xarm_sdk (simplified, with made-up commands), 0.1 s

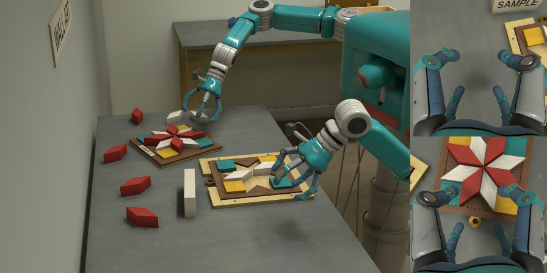R 607 -270 91, 53 21 -82, -28 -87 -41, 78, tips 0 -46 123, 46 0 123, 0 45 123, -46 0 123. L 597 312 136, 58 -27 -77, 20 -87 46, 75, tips 0 45 123, 44 0 123, 0 -44 123, -44 0 123. Base. Camera 1152 1270 759, -31 -85 -42, -94 35 -2
right.set_servo_cartesian([607.0, -270.5, 91.4, -153.5, -23.6, -29.1])
right.set_gripper_position(525)
right.move_thumb(0.0, -45.9, 123.3)
right.move_index(45.5, 0.0, 123.3)
right.move_middle(0.0, 45.4, 123.2)
right.move_ring(-45.6, 0.0, 123.2)
left.set_servo_cartesian([596.8, 311.6, 135.6, 149.3, -26.6, 28.1])
left.set_gripper_position(509)
left.move_thumb(0.0, 44.8, 123.4)
left.move_index(44.1, 0.0, 122.9)
left.move_middle(0.0, -44.1, 122.9)
left.move_ring(-44.1, 0.0, 122.9)
base.move(0.0, 0.0, 0.0)

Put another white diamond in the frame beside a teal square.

right.set_servo_cartesian([619.9, -322.6, 90.5, -153.6, -23.6, -31.2])
right.set_gripper_position(528)
right.move_thumb(0.0, -46.1, 123.4)
right.move_index(46.2, 0.0, 123.2)
right.move_middle(0.0, 45.5, 123.1)
right.move_ring(-45.7, 0.0, 123.0)
left.set_servo_cartesian([596.9, 311.6, 135.7, 149.3, -26.7, 28.1])
left.set_gripper_position(513)
left.move_thumb(0.0, 44.7, 123.4)
left.move_index(44.4, 0.0, 122.9)
left.move_middle(0.0, -44.4, 122.9)
left.move_ring(-44.4, 0.0, 122.9)
base.move(0.1, 0.0, 0.0)
